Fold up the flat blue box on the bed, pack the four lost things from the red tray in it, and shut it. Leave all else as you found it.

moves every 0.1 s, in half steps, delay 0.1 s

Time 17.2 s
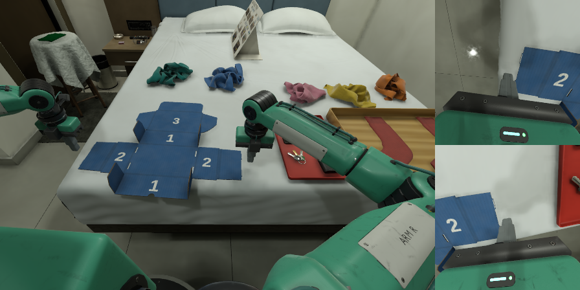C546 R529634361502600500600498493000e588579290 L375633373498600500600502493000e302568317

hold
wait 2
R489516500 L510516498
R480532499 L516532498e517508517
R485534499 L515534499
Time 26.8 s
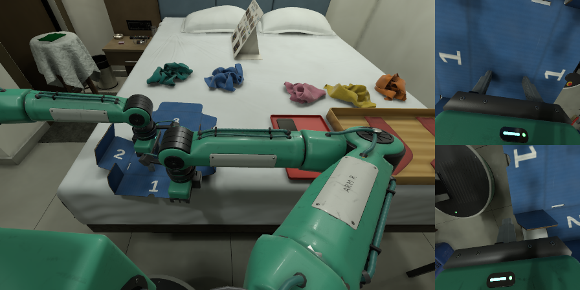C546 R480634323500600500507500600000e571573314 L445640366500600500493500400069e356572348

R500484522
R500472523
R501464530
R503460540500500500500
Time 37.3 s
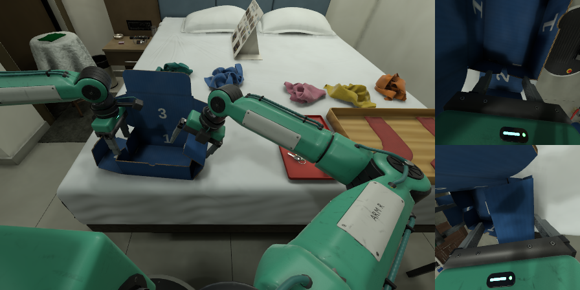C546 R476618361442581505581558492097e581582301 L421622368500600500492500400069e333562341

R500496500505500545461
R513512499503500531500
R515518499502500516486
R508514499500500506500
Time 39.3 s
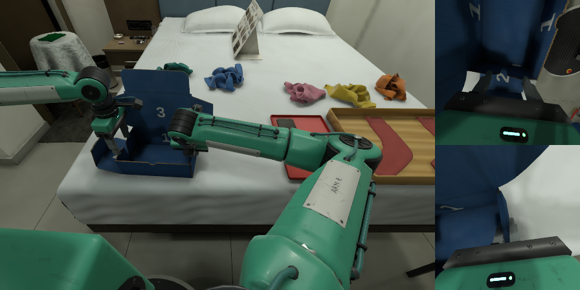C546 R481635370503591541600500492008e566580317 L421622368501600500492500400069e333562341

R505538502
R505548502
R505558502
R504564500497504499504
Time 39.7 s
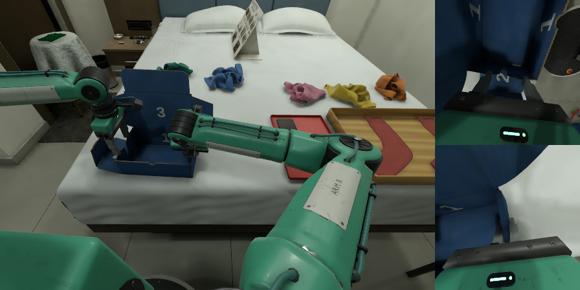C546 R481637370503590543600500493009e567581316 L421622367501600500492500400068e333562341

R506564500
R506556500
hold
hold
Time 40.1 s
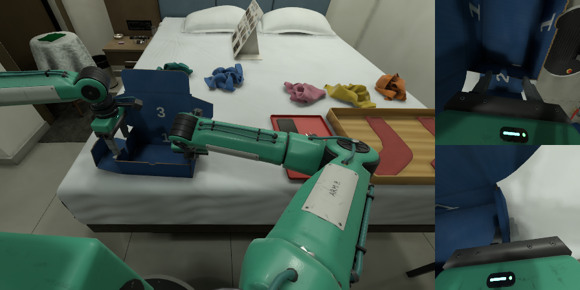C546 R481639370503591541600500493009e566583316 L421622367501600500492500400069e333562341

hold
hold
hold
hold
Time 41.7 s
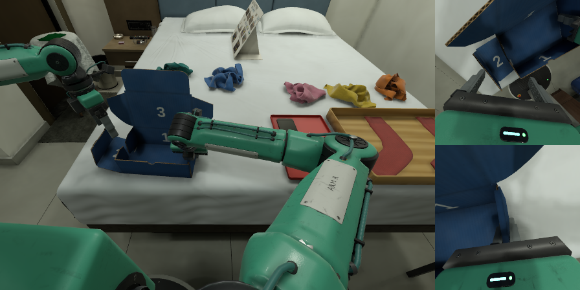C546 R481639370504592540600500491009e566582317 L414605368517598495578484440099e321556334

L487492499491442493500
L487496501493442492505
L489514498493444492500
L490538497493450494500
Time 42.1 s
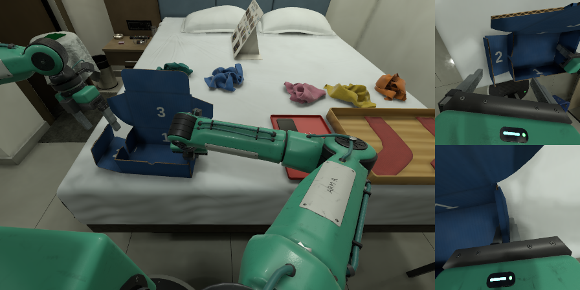C546 R481639370504592540600500491009e566582317 L411605368524597497595476481110e315557330

Re497506499 L493576498494470496500e488532492
L499606498e497544497
L501602497e505542502
L501580497
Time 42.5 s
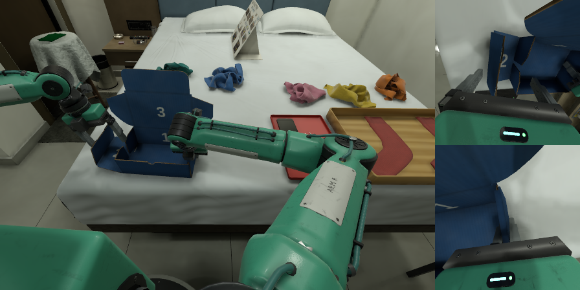C546 R481639370504592540600500491009e566582317 L411625368526597498596474494110e314565328

L500550500
L502528499
L514510497
L526494496
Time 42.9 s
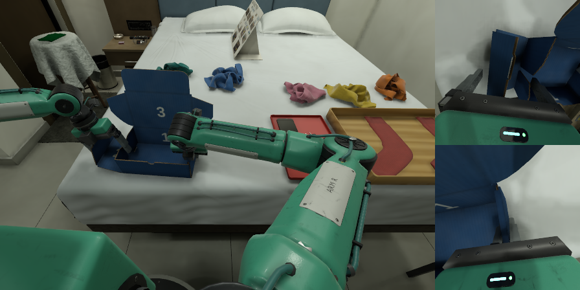C546 R481639370504592540600500491009e566582317 L412633368526597498596474494110e315569329

L533474496500500496500
L533456496499500487500
L541448495499500475500
L544448496499500464500
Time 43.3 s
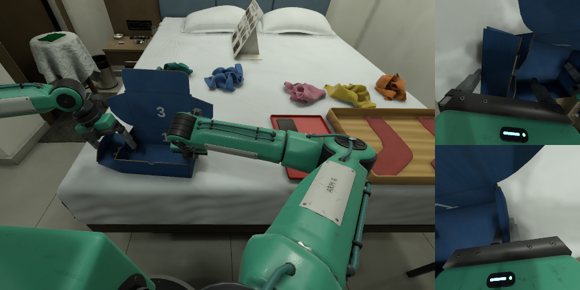C546 R481639370504592539600500491009e566582317 L419625367535594498594465494110e316568330

L544452496497500454500
L539458496495500448475e472530472
L520474497495500448500e466542462
L500494500497500454460e466550457
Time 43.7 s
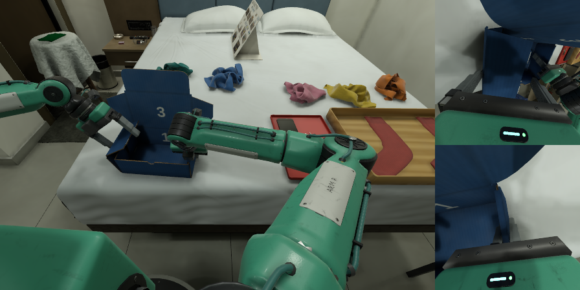C546 R481639370503592539600500491009e566582317 L427616367566575495575434496089e310575324

L485510501499498468470
L483518500501498485480
L491512499
L500506500501500504500
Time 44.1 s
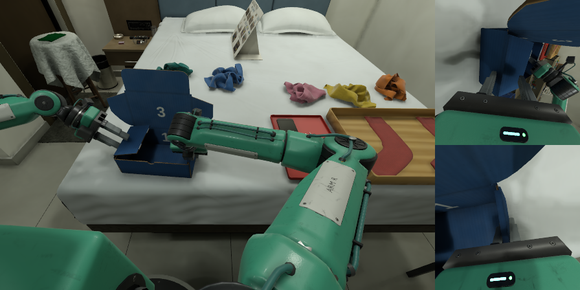C546 R481639370504592539600500491009e566582317 L424619367576565496565424496050e305581318

L508510503508500527500
L512518508517500549495
L510524515528496560500
L507530519535492562489
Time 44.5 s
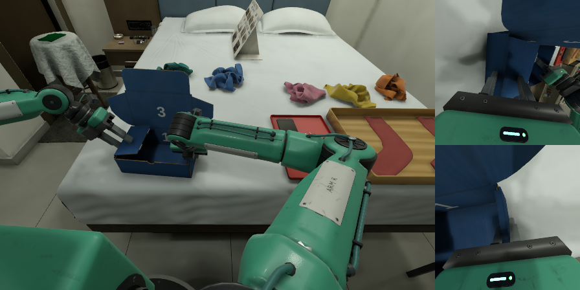C546 R481639370504592539600500491009e566582317 L425623369553585505585448489045e313573327

L501536525538488558500
L499538530538486554490
L488542530535484546487
L485544527532486537490e558496533
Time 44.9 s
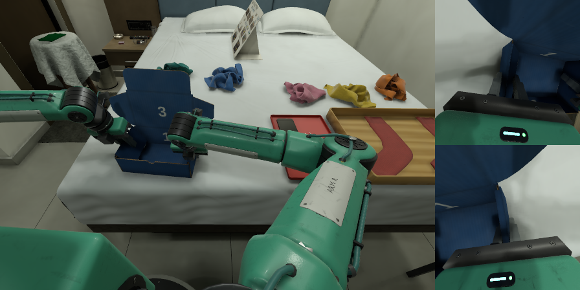C546 R481639370505592539599499490009e565582317 L424629374513594533599490490023e327566337

L486546520519490521495
L492540512507496506491
L493522503
hold
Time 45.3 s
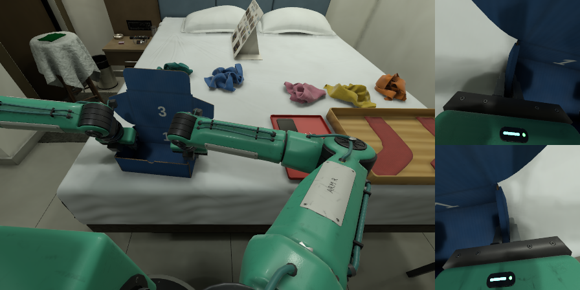C546 R481639370504592539599500490009e565582317 L422635377503591541600500493010e331567340

hold
L498510501
L498518501501496502497
L498530501
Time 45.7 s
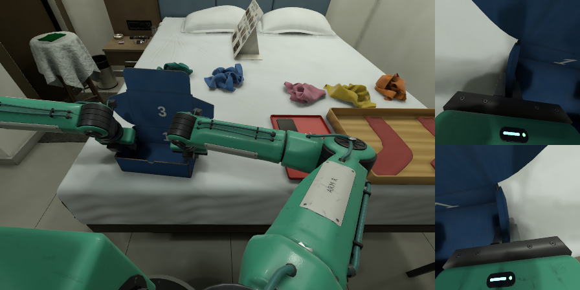C546 R481639370504592539599500490009e565582317 L422635377503591541600500493009e331567340

L498540501
L497550499500496500500
L497558499498496501504
L497560499496496500505
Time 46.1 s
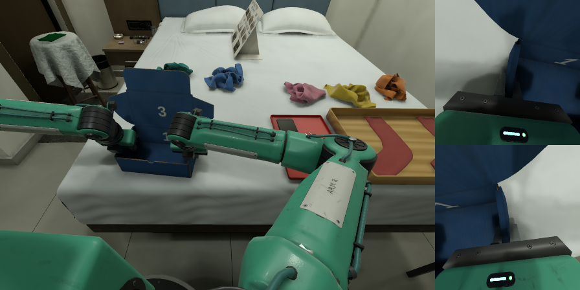C546 R481639370504592539599500490009e565582317 L422637377503590543600500492010e331569340

L497554499494496500492
hold
hold
L498546501502496499504
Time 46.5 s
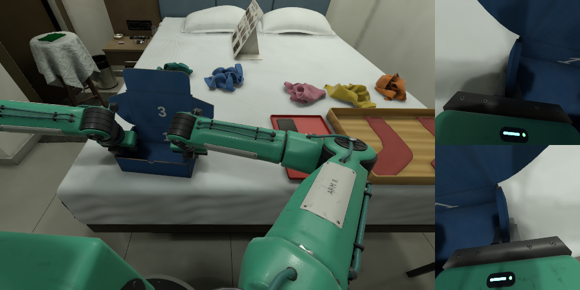C546 R481639370504592539599500490009e565582317 L422638377503591540600500492009e332570340

hold
hold
hold
R497502499 L497522499e500506500
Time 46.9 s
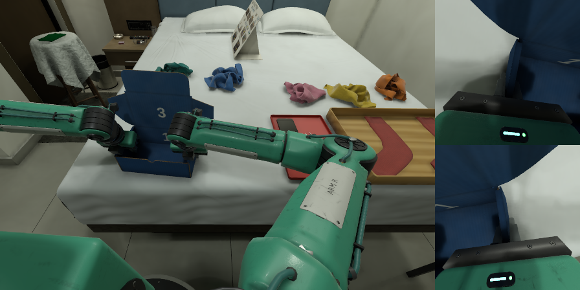C546 R481639370504592539599500490009e565582317 L422638377503591540600500492010e332570340

R495500498503498501523 L498504494502496499523e500498500
L498500494e500498500
L499500496e500502500
hold
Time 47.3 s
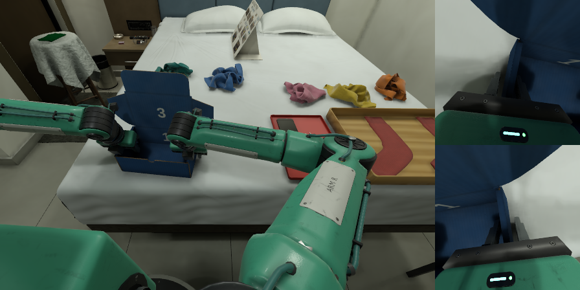C546 R481639370503592539600500490032e566582317 L422638377503592540600500493033e331568340

R500494494 L500494494
R498458477 L498458477
R497416460 L496416461
R496392450e508450503 L496390450e486442497
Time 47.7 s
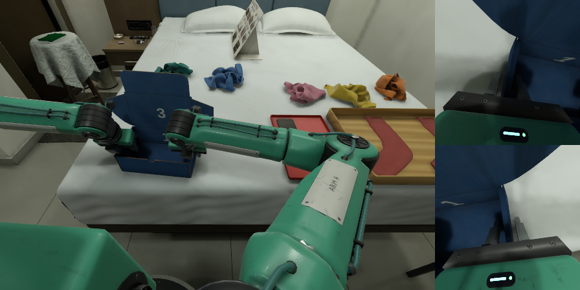C546 R480630365503592540600500491032e567578317 L422628372503591541600500494033e330564339

R505396451497500499513e509446501 L490394452498500501495e487440490
R550430470479502502500e537456473 L469428482487500499500
R598470494460502503520e562474444 L446464510473502496490
R617490519463500504500e558486439 L436478523467502493500
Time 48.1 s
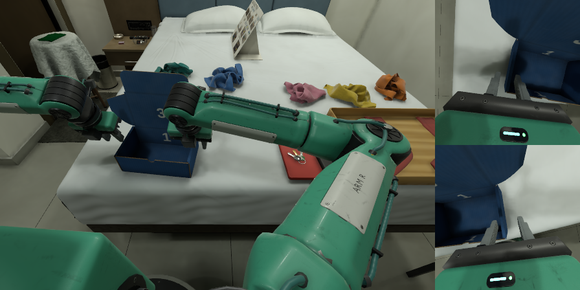C546 R491614359503596526600500490052e575569311 L415612368504595531600498493033e322555334

R615498537473498502506e546492448 L434478523467502493484
R612498547479498502500e531494462 L435476527466502496500
R610498552483496500506e521494472 L442476533466502496494
R611502554485496501500e514494482 L458478542464502495500
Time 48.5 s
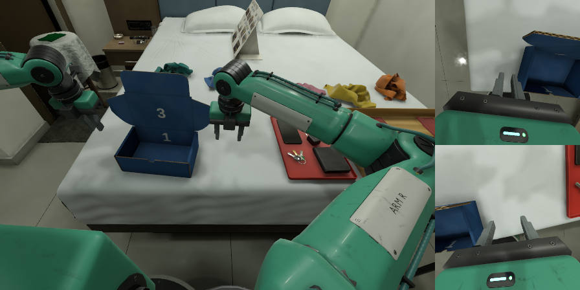C546 R516614369500600509600500492064e583567302 L401607374509599506599491493011e314554329

R611504554487498501505 L473476553463502493497
R610510552491496499500 L489478560463502493500
R608514553493496498506 L496478562464502495495
R607520555 L498482550471502496500
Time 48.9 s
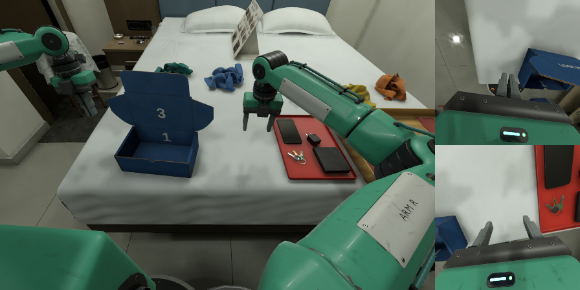C546 R540616381499600500600501495075e584567300 L398602387515596477598483495000e323555335

R607526555499496498506 L497486537480502497500
R604526554e486504518 L497490525487502499500
R600524554501496497503e480502525 L498494516493500498500
R584522545e476502533 L498498505497500499500
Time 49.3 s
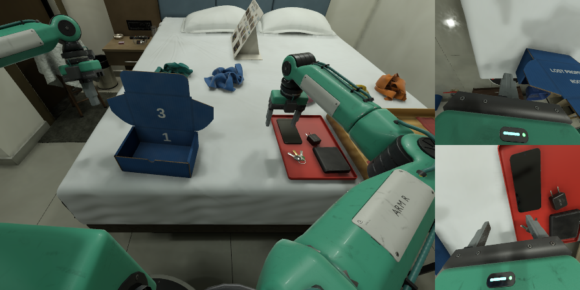C546 R564622394499600499600501498084e582568303 L397600393517592465598480496000e331555340

R562518534502498499500
R540508521 L499498498
R522504513
R508500505
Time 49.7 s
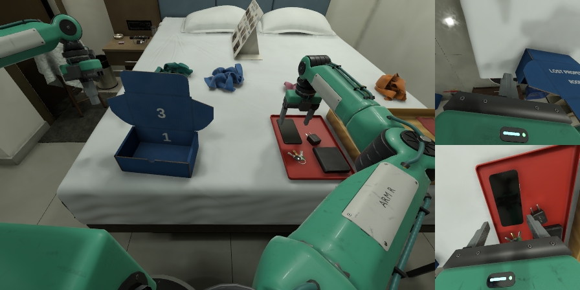C546 R575625399499600500600501499084e579568307 L397600394517592465598480496000e331555340

hold
R499498498
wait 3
R497496499 L497500499
R496496500
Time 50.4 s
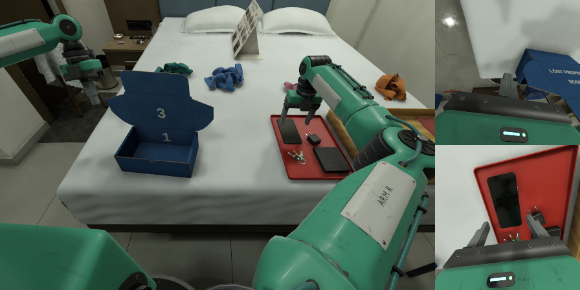C546 R575625400500600500600500498084e579568307 L397600394517592465598480496000e331556340

hold
hold
hold
R502530516500498500503
R504562533
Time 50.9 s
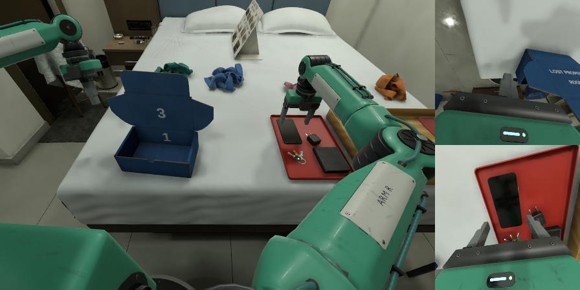C546 R575625400500600500600500499084e577569308 L397600394517592465598480496000e331556340

R500566528 L497500499
R499550513
R499532503
R499518498
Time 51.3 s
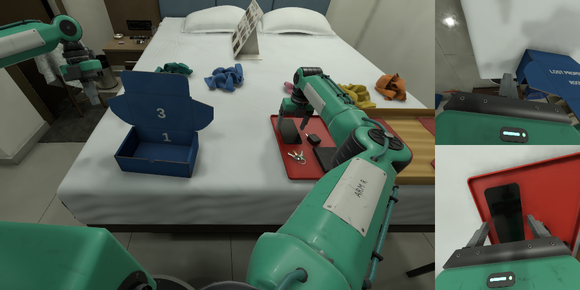C546 R576639406500600500600500499087e572575313 L397600394517592465598481496000e331556340

hold
R497502499
R497498499500498500460
R499498496500498500460
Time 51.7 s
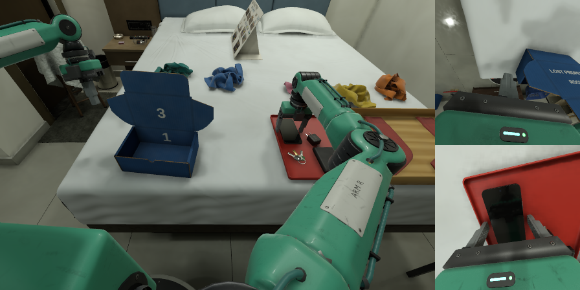C546 R576641406500600500600500500087e572575313 L397600394517592465598480496000e331556340

R499498496500500500460
R499498498500500500490
R499498498500500500490
R499498498500500500490
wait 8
R500472496
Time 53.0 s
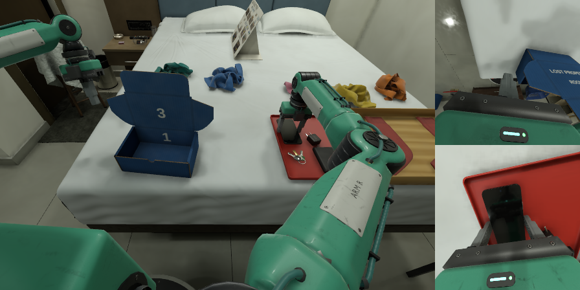C546 R576641406500600500600500500072e572575313 L397600394517592465598480496000e331556340

R495442493500498500500e506474498
R475420480502486499500e521462488
R451418461502472499500
R427440445500456500500
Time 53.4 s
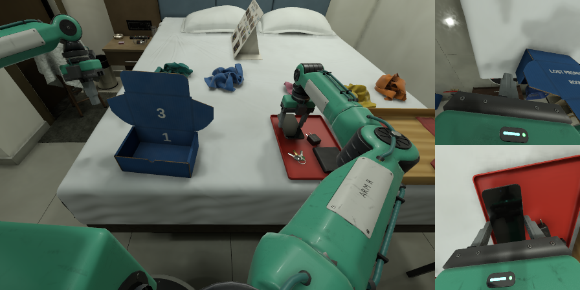C546 R572629403500600501600500508072e578569308 L397600394517592465598480496000e331556340

R410466434498444501500
R404478428497440499500
R401480427500440500500
R400480425500440500500
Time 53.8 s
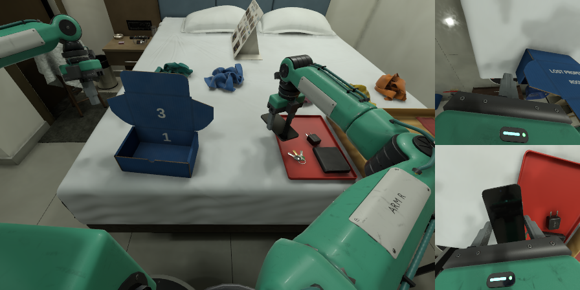C546 R553621388501600500588499547072e584568300 L397600394517592465598480496000e331556340

R400480425500440500500e507492491
R401480427498438501500e503490497
R401480427498438501500
R400480425500440500500
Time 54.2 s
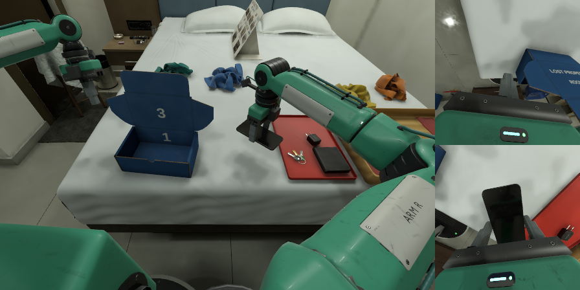C546 R531618372500600500558500582072e586566298 L397600394517592465598480496000e331555340

R396482426500440500500
R391484441498448501500
R383488457498458501500e455498560
R376494484500474500500e436498578
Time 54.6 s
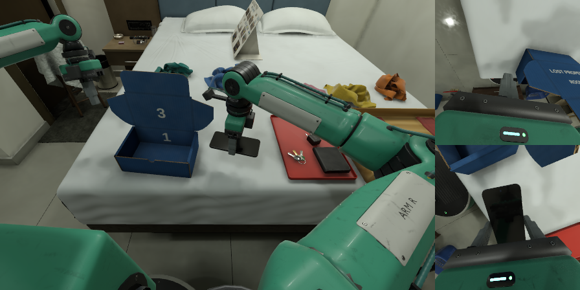C546 R509614358500600500520500598072e580566305 L397600394517592465598481496000e331556340

R374500506500488500500
R374502517
R375504520
R375504520501500502500
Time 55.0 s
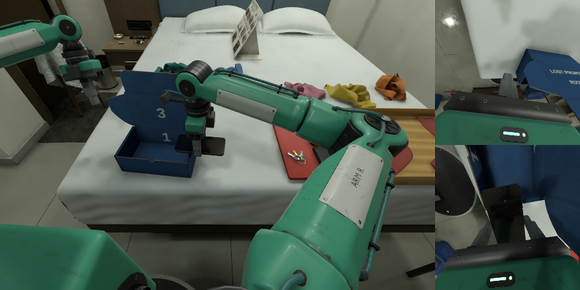C546 R481615360501600500511500599072e561568323 L397600394517592465598480496000e331556340

R381504518e402504562
R399502516e414496548
R423500512
R452500508
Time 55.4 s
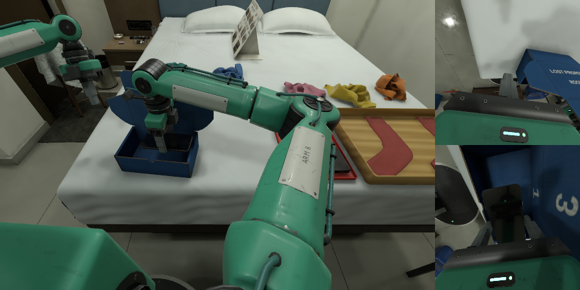C546 R457616364501600500511500599072e542568335 L397600394517592465598480496000e331556340

R472498505
R487498501
hold
hold
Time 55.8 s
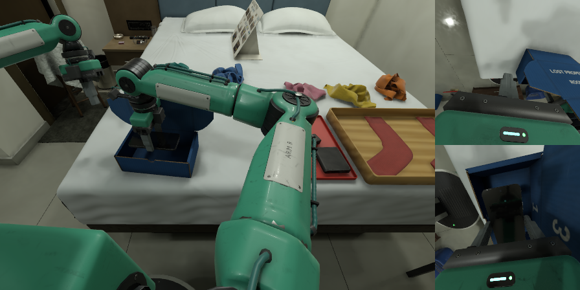C546 R451617366500600500511500599072e538568336 L397600394517592465598480496000e331556340

hold
hold
R504496499
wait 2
R502498499
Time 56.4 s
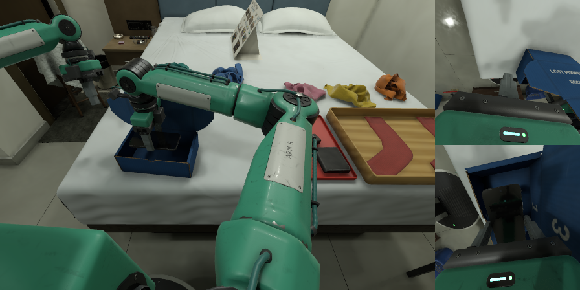C546 R452617366500600500511500599072e539568336 L397600394517592465598480496000e331556340

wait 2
R501532497
R501566497
R501578497
R502572499
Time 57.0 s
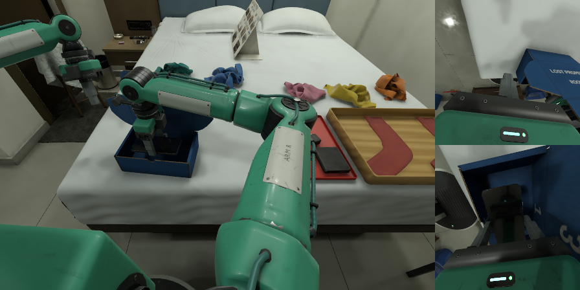C546 R452626366500600500511500599072e539575335 L397600394517592465598480496000e331556340

R499560498
R499546498
R501530497
R502516499
